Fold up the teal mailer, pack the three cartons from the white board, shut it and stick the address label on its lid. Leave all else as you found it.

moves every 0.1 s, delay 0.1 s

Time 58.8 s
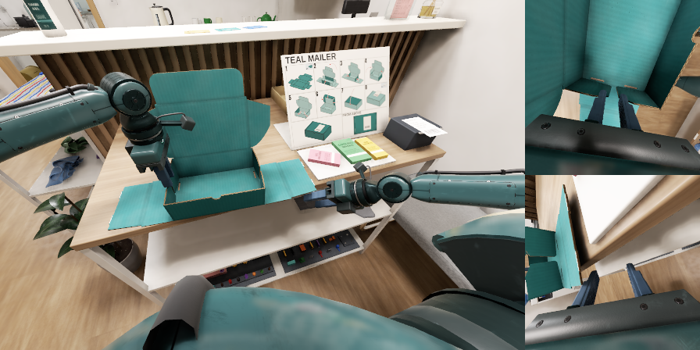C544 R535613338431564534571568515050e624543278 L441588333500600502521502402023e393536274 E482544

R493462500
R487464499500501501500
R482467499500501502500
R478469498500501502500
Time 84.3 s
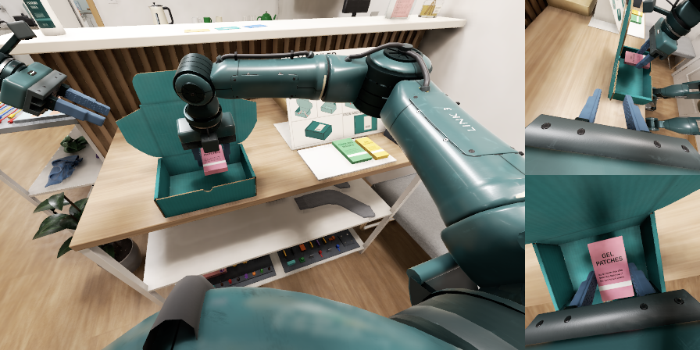C544 R469581344492597525595501530055e548527325 L413552348571567522530500405040e384536265 E482544

R501545499
R500539500
R500530499
R500519500e500506500
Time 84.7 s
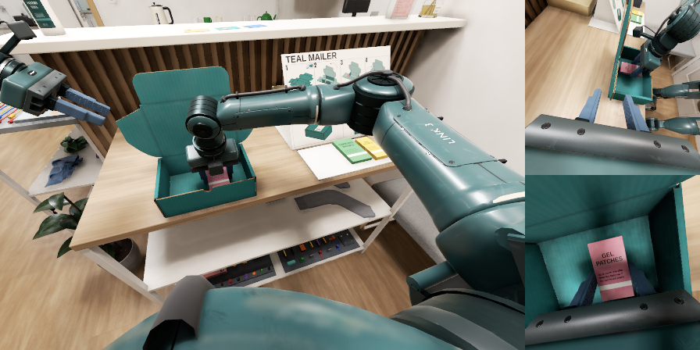C544 R469598344492597524595500530055e548536326 L413552348571567522530500405040e384536265 E482544

R500509500
R500502500
hold
hold
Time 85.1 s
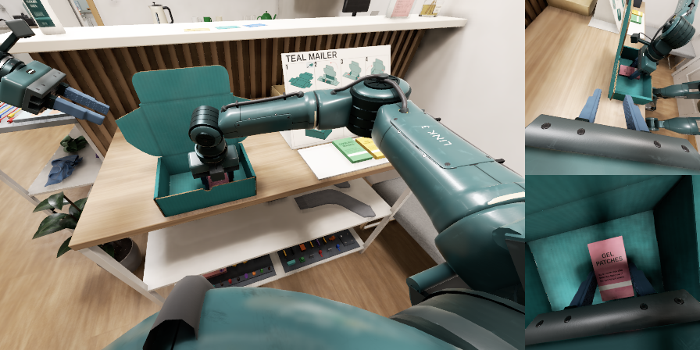C544 R469601344492597524595500530055e547537326 L413552348571567522530500405040e384536265 E482544

R500500500500500500537
hold
hold
hold
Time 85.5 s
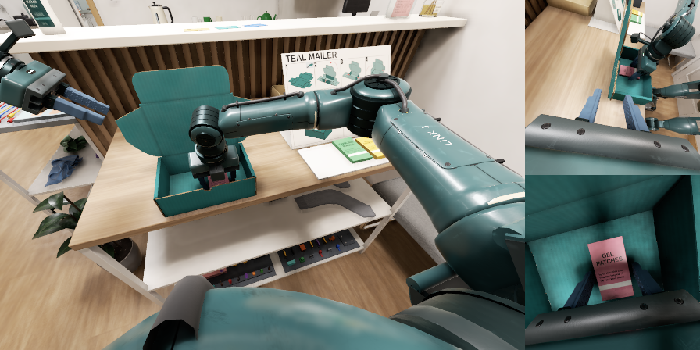C544 R469601344492597525595500530072e547537326 L413552348571567522530500405040e384536265 E482544

hold
hold
R500497500
R500480499
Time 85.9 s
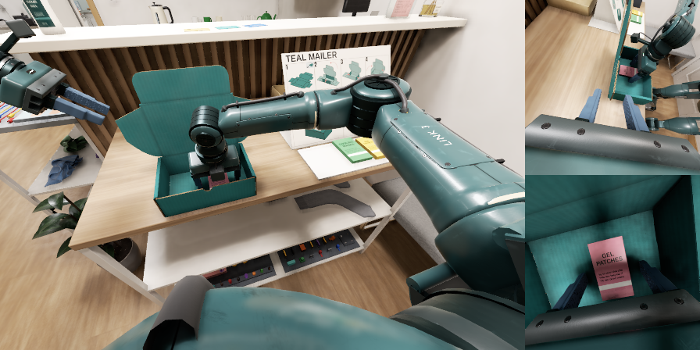C544 R469601344492597524595500530092e547537326 L413552348571567522530500405040e384536265 E482544

R501462499
R501453498
R504455499
R519463505e518479498
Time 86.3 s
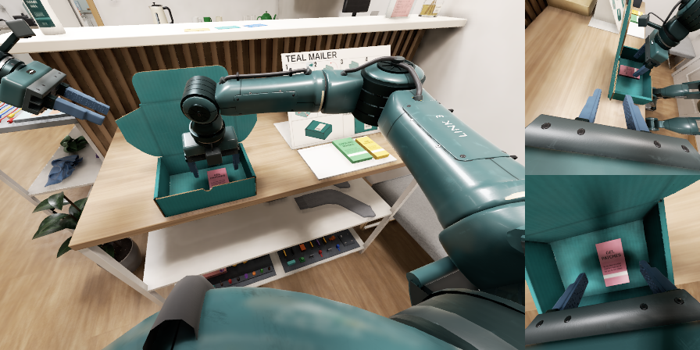C544 R469585343492597525595501530092e548531326 L413552348571567522530500405040e384536265 E482544

R536476510
R550488514
R556497516
R557501517
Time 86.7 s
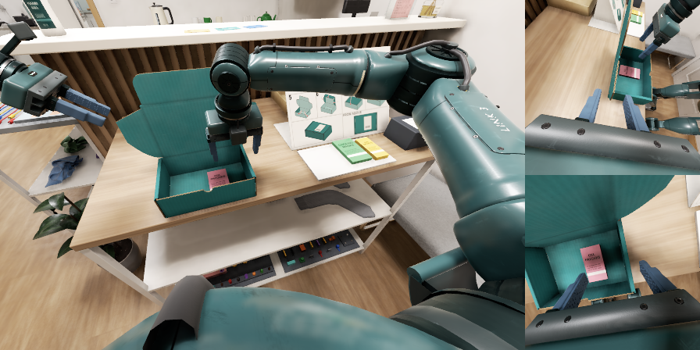C544 R486577347492597525595501530092e562527325 L413553348571567522530500405040e384536265 E482544

R558502517e550504486
R556503517e547503483
R553504517
R551507517
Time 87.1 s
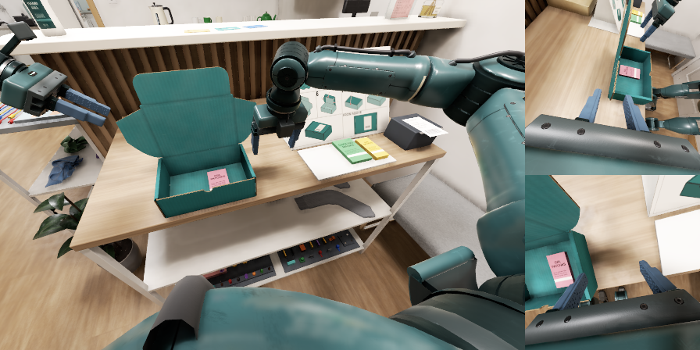C544 R510578354491597525595501530092e584529319 L413553348571567522530500405040e384536265 E482544

R550508517
R549508517
R548508517
R548509517e525505480
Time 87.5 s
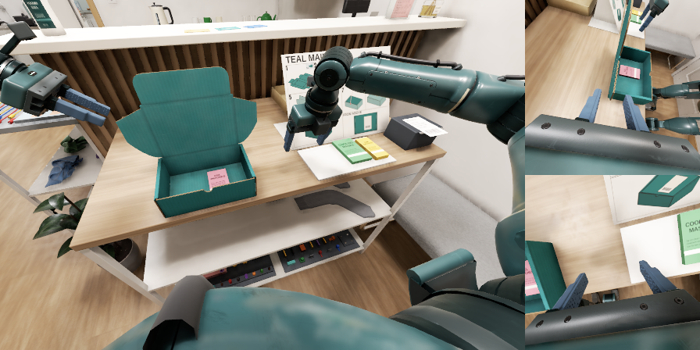C544 R531581361492597524595501530092e599533310 L413552348571567522530500405040e384536265 E482544

R549508517e521502481
R549508517
R548508516
R549508517
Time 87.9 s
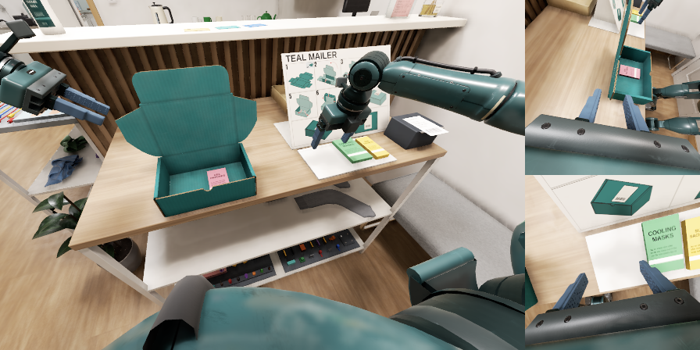C544 R552584368492597524595501530092e608534302 L413552348571567522530500405040e384536265 E482544

R545508515
R528506509
R510502504
hold
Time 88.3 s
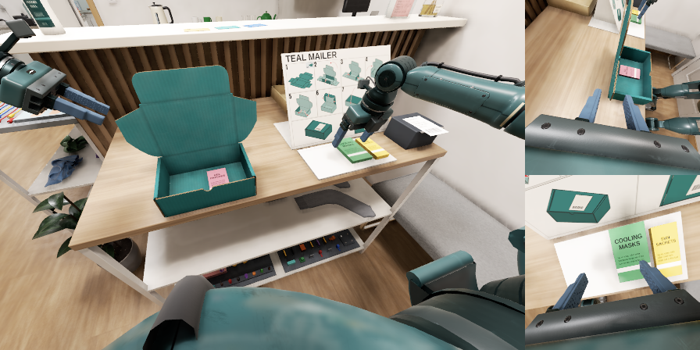C544 R568587373492597524595501530092e612536297 L413552348571567522530500405040e384536265 E482544

hold
hold
hold
R498510508
R497519515501501500500
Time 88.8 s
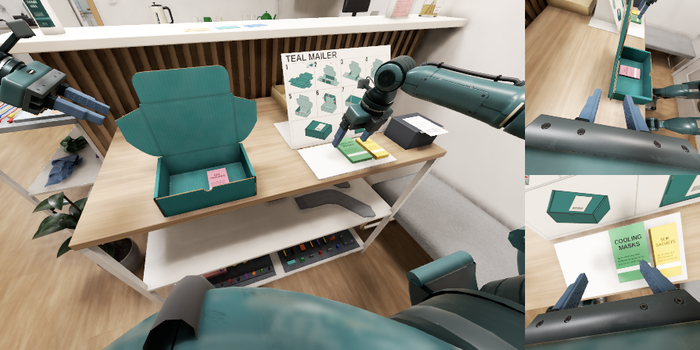C544 R567587374492597524595500530092e612536297 L413552348571567522530500405040e384536265 E482544

R497522516
R497518513
R498515508
R498512503
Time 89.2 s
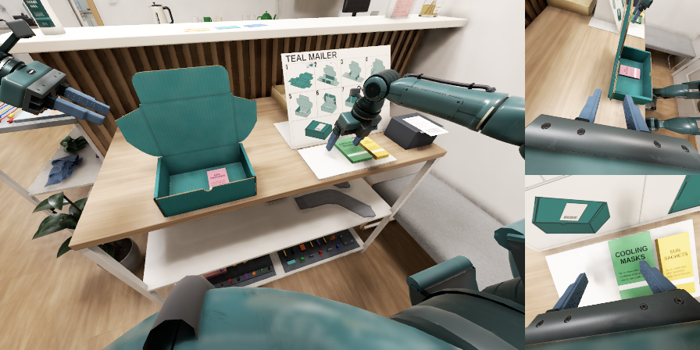C544 R566596380492597525596500529092e609538302 L413552348571567522530500405040e384536265 E482544

R495507499e497498502
R490503495
R486503493
R487502493
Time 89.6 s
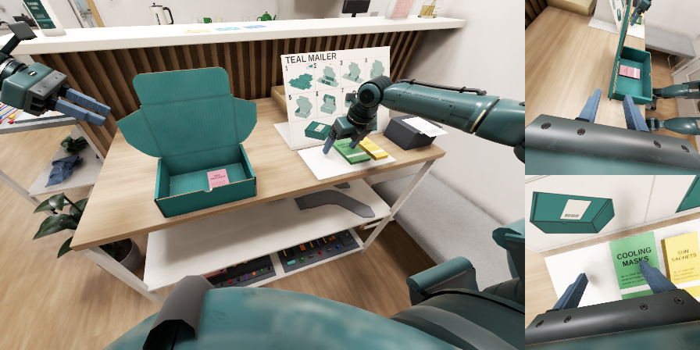C544 R564598380493596526596499529093e608539303 L413553348571567522530500405040e384536265 E482544

R493496494
R500490495
R511490497
R520495499
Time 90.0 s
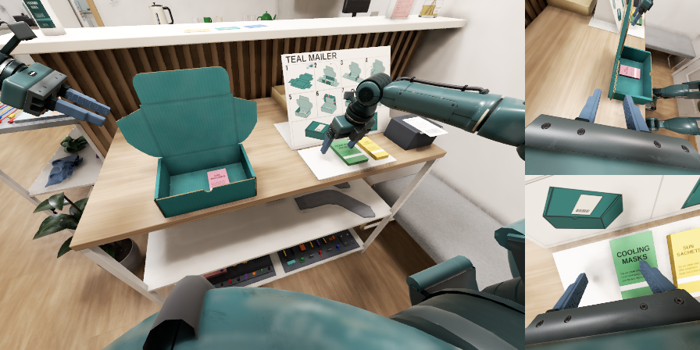C544 R562596377492596525596500529092e608538302 L413553348571567522530500405040e384536265 E482544

R525498500
R524499500
R515499500
R506500500
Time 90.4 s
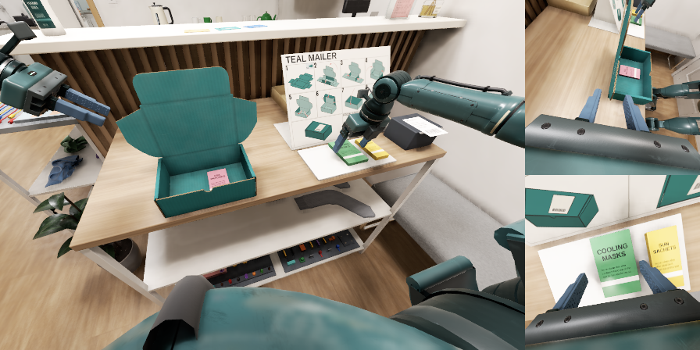C544 R572595377492596525596500529092e612539298 L413552348571567522530500405040e384536265 E482544

hold
hold
R501506501
R501511502500499499500
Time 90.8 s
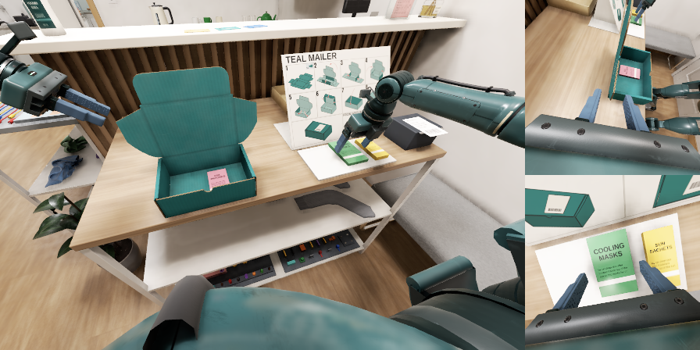C544 R572595377492596525596500529092e612539297 L413552348571567522530500405040e384536265 E482544

R501513502
R500512501
R500507501
hold
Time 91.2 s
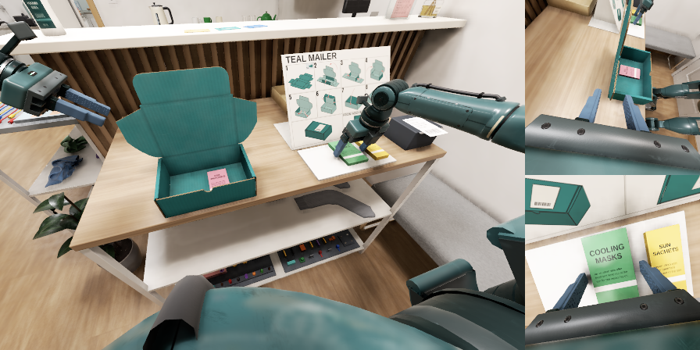C544 R573600378493597525595499530092e612540298 L413552348571567522530500405040e384536265 E482544

R500500500
hold
R500500500500500500477
hold
hold
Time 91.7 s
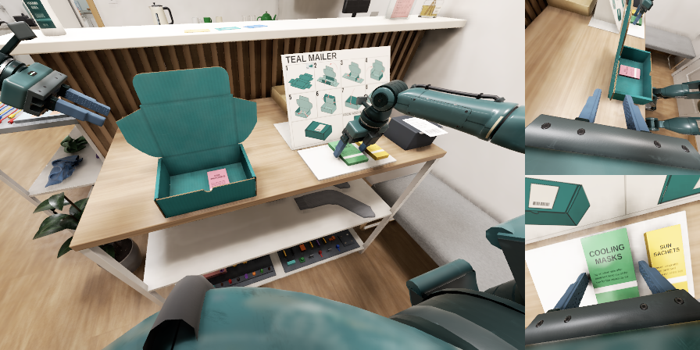C544 R573600378493597525595499530085e612540298 L413553348571567522530500405040e384536265 E482544

hold
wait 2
R500498500500500500494
R499484500
R496470498
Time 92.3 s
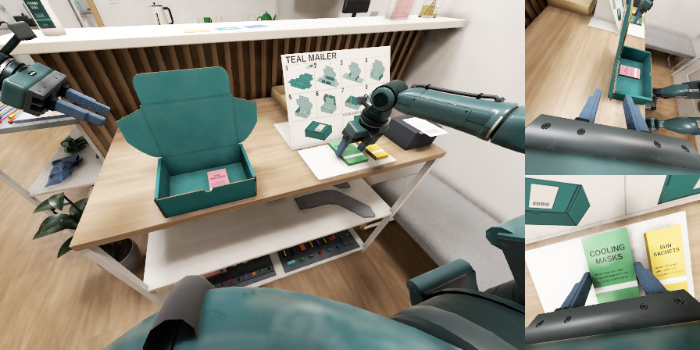C544 R573600378493597525595499530074e612540298 L413553348571567522530500405040e384536265 E482544

R481467493
R464474487e494490506
R452482483e490491511
R447487480e487494514
